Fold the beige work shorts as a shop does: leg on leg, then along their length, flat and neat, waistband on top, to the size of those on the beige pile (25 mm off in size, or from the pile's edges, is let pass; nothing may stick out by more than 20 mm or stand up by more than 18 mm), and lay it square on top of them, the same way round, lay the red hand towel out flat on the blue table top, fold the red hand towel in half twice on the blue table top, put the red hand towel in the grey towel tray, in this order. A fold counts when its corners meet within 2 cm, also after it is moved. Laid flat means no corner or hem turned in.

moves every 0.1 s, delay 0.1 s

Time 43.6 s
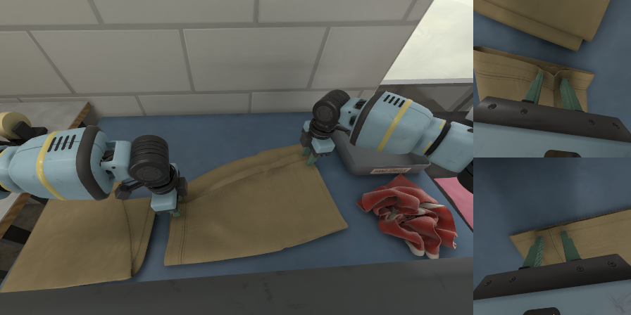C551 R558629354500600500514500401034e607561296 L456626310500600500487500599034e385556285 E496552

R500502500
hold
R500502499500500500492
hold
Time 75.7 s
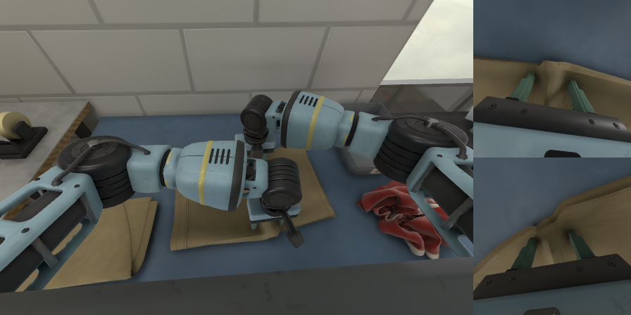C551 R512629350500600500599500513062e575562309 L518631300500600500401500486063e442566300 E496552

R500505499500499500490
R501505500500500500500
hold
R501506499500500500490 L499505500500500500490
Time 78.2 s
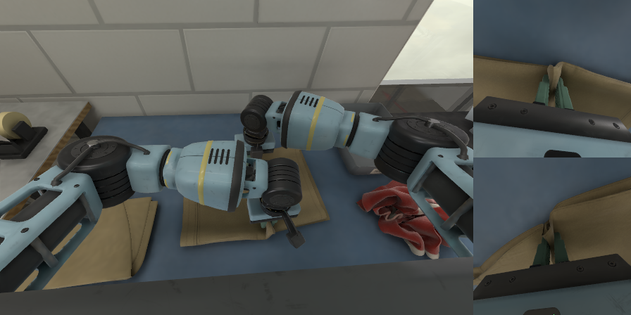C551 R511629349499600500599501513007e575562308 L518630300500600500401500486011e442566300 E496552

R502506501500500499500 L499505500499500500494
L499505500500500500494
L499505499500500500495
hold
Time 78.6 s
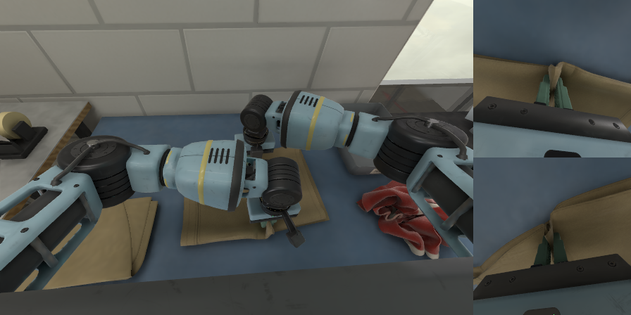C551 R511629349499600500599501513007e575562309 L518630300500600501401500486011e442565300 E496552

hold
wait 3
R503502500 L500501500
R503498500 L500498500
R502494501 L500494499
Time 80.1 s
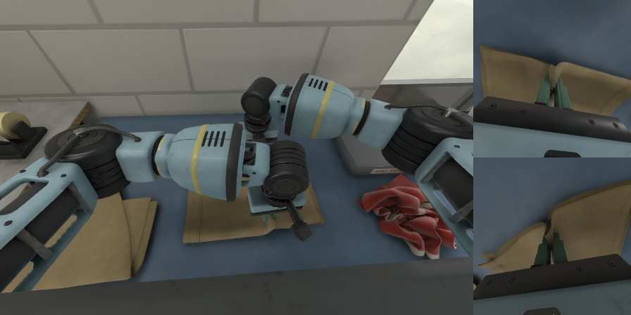C551 R512616349500600500599500513007e577556309 L518617299500600500401500486009e441560302 E496552

R500487500 L500487500
R500489501 L500489500e501491502
R500492500 L500492500
R500496500 L501496499
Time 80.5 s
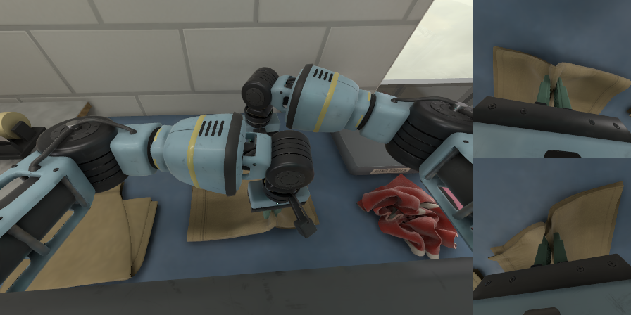C551 R512612349500600500599500513007e577554309 L518613300500600500401500486009e441557302 E496552

R500499500
L500500500
hold
R500500500 L500499500
R500497500 L500495500499501500500
R500493500 L500492500
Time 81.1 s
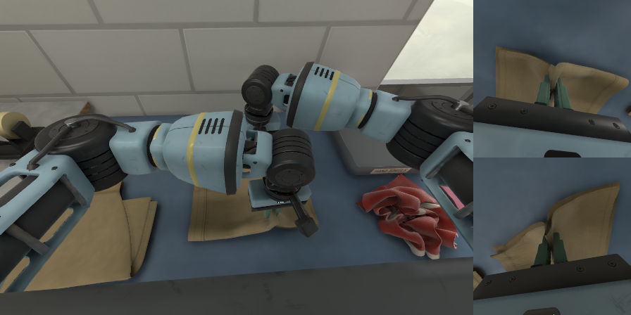C551 R512611349500600500599500513007e577554309 L518612299500600500401500486009e441556302 E496552

R500490500 L500490500500501500500
R500489500e500491501 L500489500
R500488500 L500487500
R500487500 L500487499
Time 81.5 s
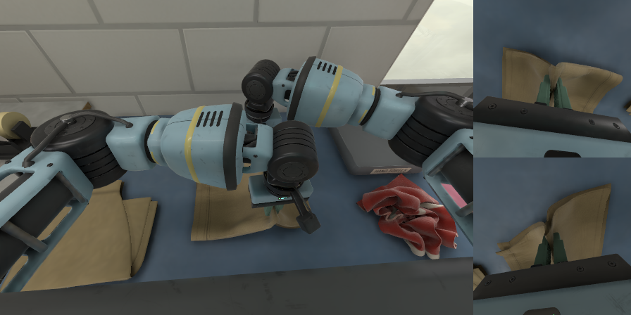C551 R512607349500600500599500513007e578551310 L518607300500600500401500488009e441553303 E496552

R500487500 L500487499
R500485501 L500485500
R500484500 L500485500
R500484500 L501484500
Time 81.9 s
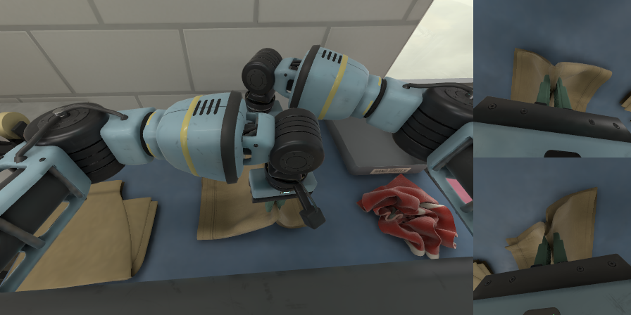C551 R512601349500600500599500513007e578548310 L518601300500600500401500488009e441551303 E496552

R500484500 L500483500
R500483500 L500483500
R500483500 L500483499
R499482501500501500500 L500483500
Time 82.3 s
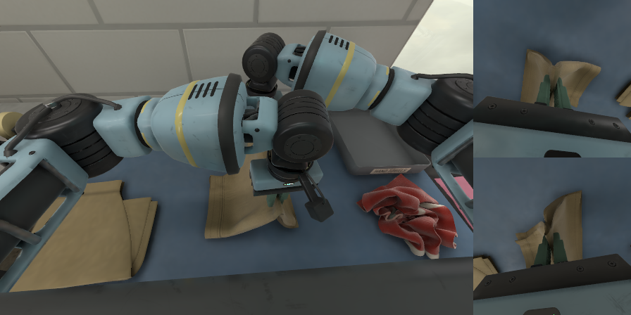C551 R512594349500600500599500513007e578545310 L518594300500600500401500488009e442547303 E496552

R500481501500502500500 L498481500500501500500
R500480502501502500500 L496480501500503500500
R500480504501504500500 L492480502500504500500
R499479505500506500500e495486501 L490479504500506500500e491484501
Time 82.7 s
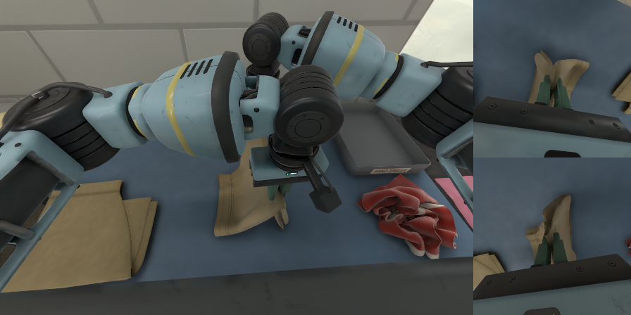C551 R512587349500600500599500511007e577542310 L517587300500600500401500490009e441544304 E496552

R499480506500507500500e494485501 L487479505500507500500e487478500
R500480506500508499500 L485479505500508500500e485475499
R501480507500510500500 L483481506500510500500e484481499
R500483507500510500500 L483483507500510500500e484488499
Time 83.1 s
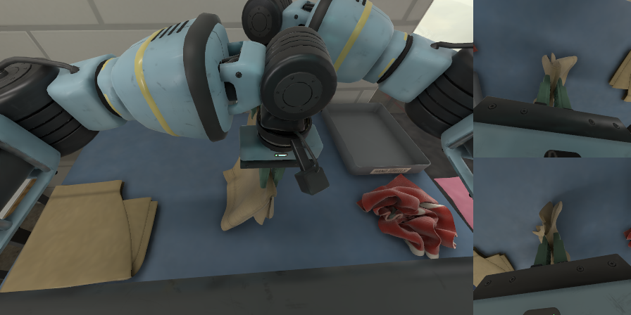C551 R512578352500600500600500501007e575536311 L512579302500600500400500499009e436536304 E496552

R500485508500510500500 L483484509499510501500e484486498
R500485508501511500500 L482485510500511501500e483479496
R501488509501512501500 L481488512500512501500
R501489510501513502500 L480488514500513501500
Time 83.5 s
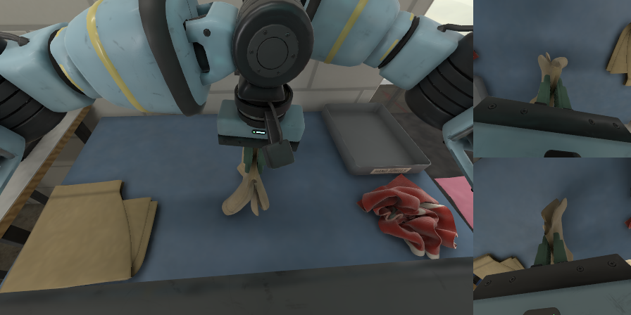C551 R512571355500600500599500485007e573532311 L504572306499600500401499515009e429529303 E496552

R502489511501514502500 L478489517501514503500e483490496
R502488511501515503500 L476489519502515503500e483482494
R501489511501516504500 L475489521502516504500e485484494
R501490512502517504500 L475489524502517504500e486490495
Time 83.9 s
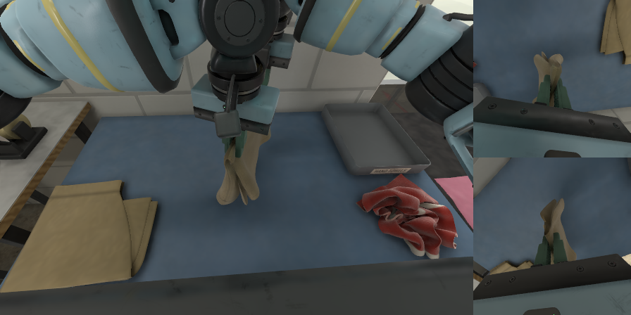C551 R512566359497600502594504466007e571530311 L495567313496600501406496535009e422524301 E496552

R501492512503517504500 L475491526502517504500e487487494
R501493512503517504500 L475492527502517504500e488486494
R500492512503517504500 L476491528503516504500e488490494
R499494511503516504500 L478494528504516504500e491497497
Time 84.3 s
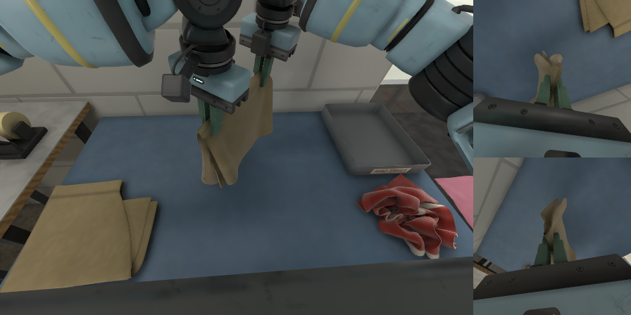C551 R513562365491599507580512441007e571529311 L483563325491599506420489559009e415518298 E496552

R498495510503515503500 L479496527504515504500e491499497
R498496510503514503500 L481497527504514504500
R498498510503513503500 L482497527503513503500
R498497510504512503500 L484497526503513503500
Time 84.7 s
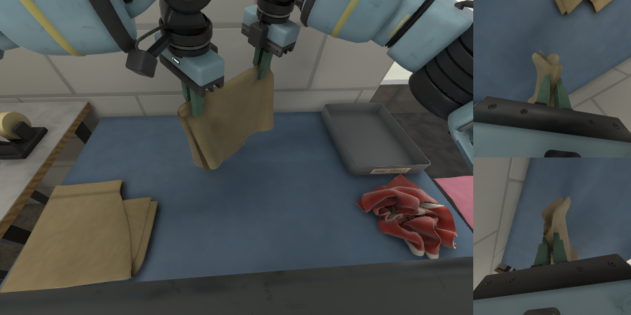C551 R512561369489599512567517428007e571528311 L475561335488599512433483572009e412518297 E496552

R497497509504512502500 L485498525504512502500
R496498509504512502500 L485498526504512502500
R495498509503511502500 L485497526504511502500
R496499510503511502500 L486498526504511502500
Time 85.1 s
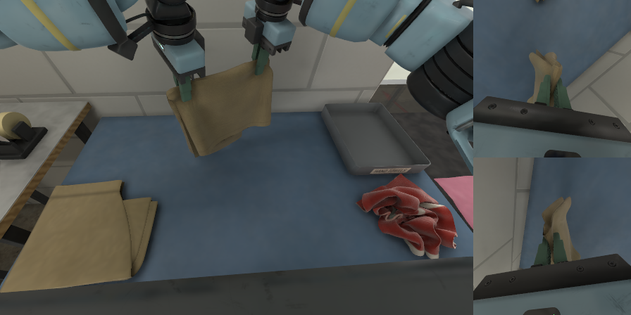C551 R511560373488597520552523418007e570528311 L468560346487597519448477582009e410519297 E496552

R496498510504510502500 L488498525504511502500e497498499
R496498509504510502500 L488498525504510502500
R496498509504509502500 L489497524505509502500
R495498509504509501500 L490499524505509502500
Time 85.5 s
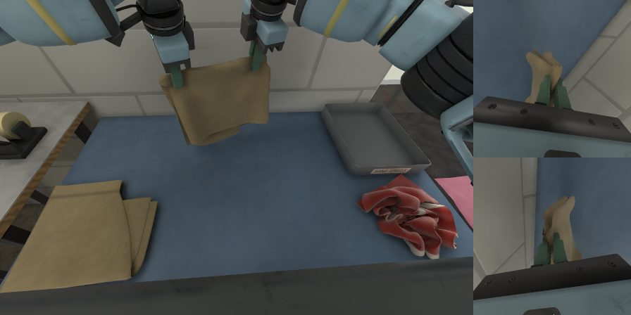C551 R509559377489596526538529412007e568528311 L463559357488596526462472588009e409519296 E496552

R495499509504509501500 L491499523504509501500
R495499509504508501500 L491499522504508501500
R496499509504508501500 L492498521504507501500
R495499508503507501500e492496499 L493499520504507501500
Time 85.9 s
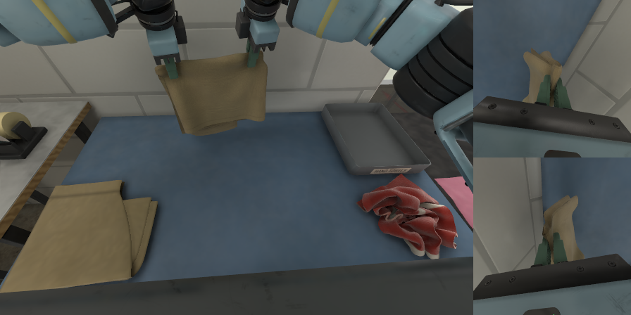C551 R507558381491594533526534410007e565527311 L459559367490594532474466590009e409520297 E496552

R496499508503507501500 L494499519503507501500
R496499507503506501500 L493499518503506501500
R496500507503506501500 L494499517503506500500
R496500507503505500500 L495499516504505500500
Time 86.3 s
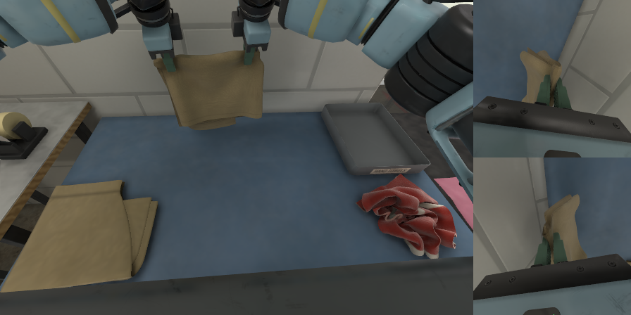C551 R505559385493592538517539409007e561527311 L456559376492592537483462591009e411522298 E496552

R496499506503505500500 L495499514503505500500
R497499505502504500500 L496499512503504501500
R498499503502502500500 L498499507
L499500502501501500500
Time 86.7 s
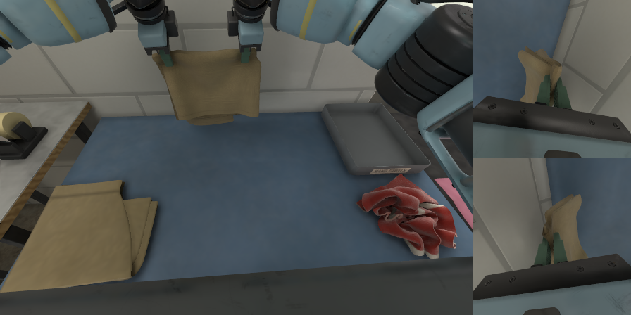C551 R503559388495591541510542410007e558527311 L453559382495591542490458590009e411523298 E496552

L500500500
R501500500
hold
hold
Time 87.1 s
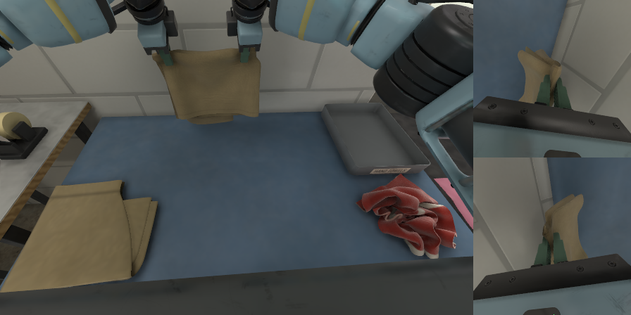C551 R503559388496590542510543410007e558527311 L453559383495591542491457590009e411523298 E496552

hold
hold
hold
hold
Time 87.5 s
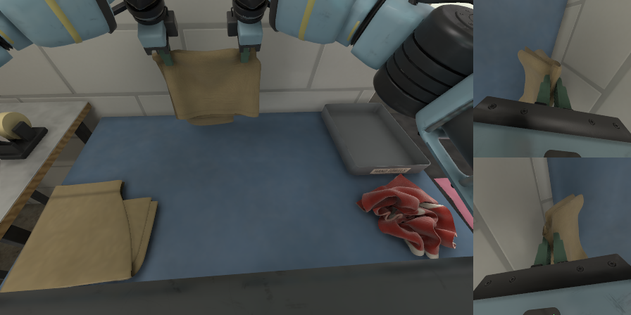C551 R503559388496590542510543410007e558527311 L453559383495591542491458590009e411523298 E496552

hold
hold
hold
hold
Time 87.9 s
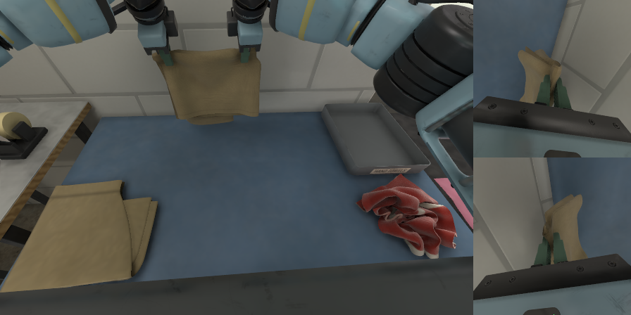C551 R503559388496590542510543410007e558527311 L453559383495591542491458590009e411523298 E496552

hold
hold
hold
hold
hold
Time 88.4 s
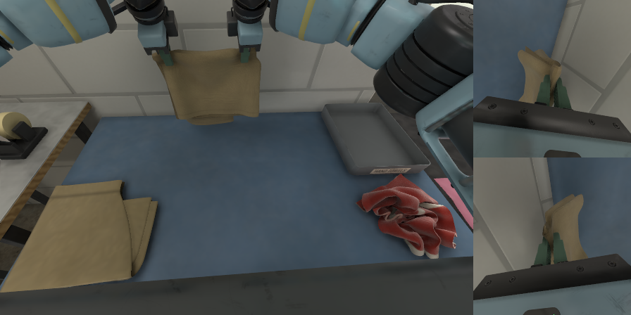C551 R503559388496590542510543410007e558527311 L453559383495591542491458590009e411523298 E496552

hold
hold
B499502500
B498506500
B497509500
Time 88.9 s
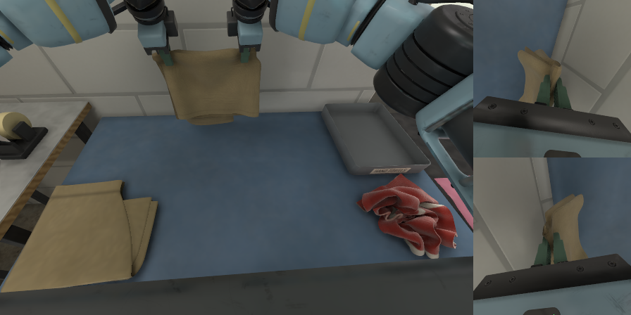C551 R503559388495590542510543410007e558527311 L453559383495591542491458590009e411523298 E496552

B497513500
B496517500
B494520500
B493523500
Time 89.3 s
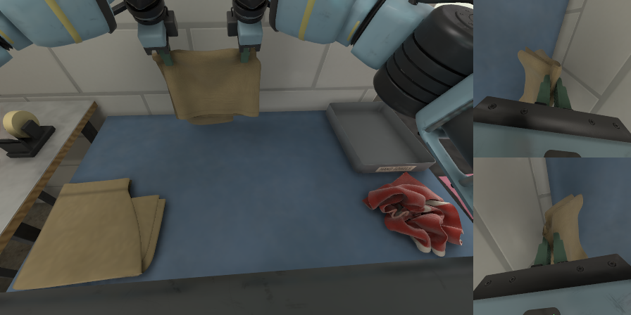C552 R503559388495590542510543410007e557527310 L453559383495591542491458590009e411523298 E496552

B492526500
B492529500
B491531500
B491534500
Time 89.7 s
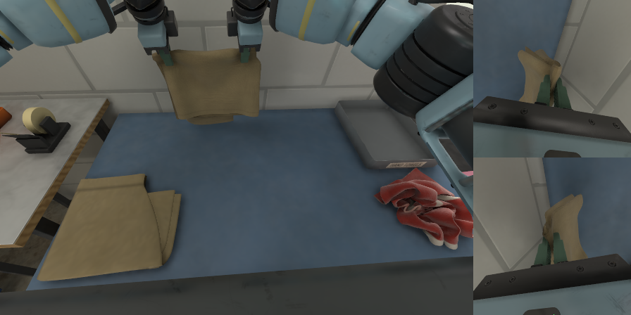C551 R503559388495590542510543410007e559527311 L453559383495591542491458590009e413523299 E496552

B490535500
B489536500
B489538500
B489539500
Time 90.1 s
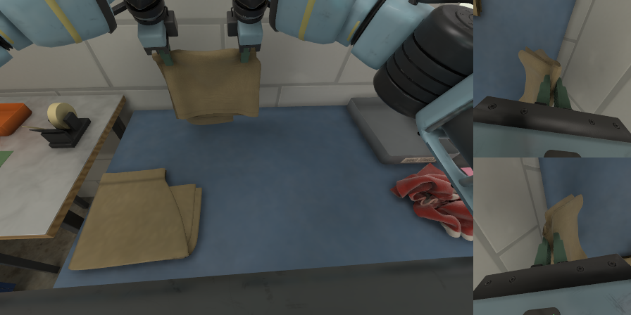C551 R503559388496590542510543410007e560527311 L453559383495591542491458590009e413523299 E496552

B489540500
B489540500
B489539500
B488538500
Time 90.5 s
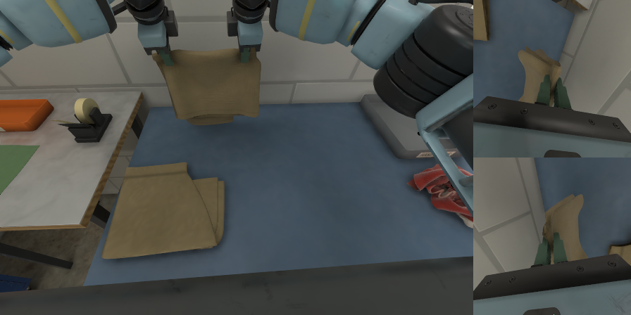C551 R503559388496590542510543410007e560527311 L453559383495591542491458590009e413523299 E496552

B489538500
B490537499
B490535499
B490533500
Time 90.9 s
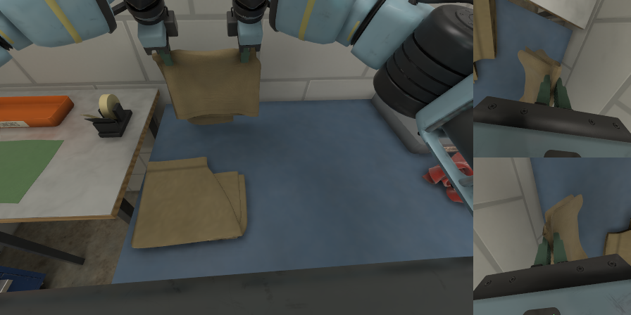C551 R503559388496590542510543410007e560527312 L453559383495591542491458590009e413523299 E496552

B491530500
B492528500
B493525500
B494522500
